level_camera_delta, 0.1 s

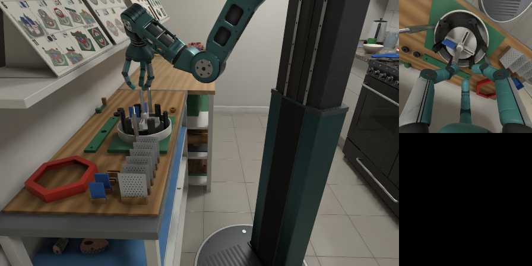R -218 292 925, -12 99 0, -5 -1 -100, 29, tips 0 -22 153, 20 12 153, -20 11 153. Base. Camera 527, 0 47 88, 100 0 0

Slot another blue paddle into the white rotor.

R490504451502480501499t500500500i500500500m500501500
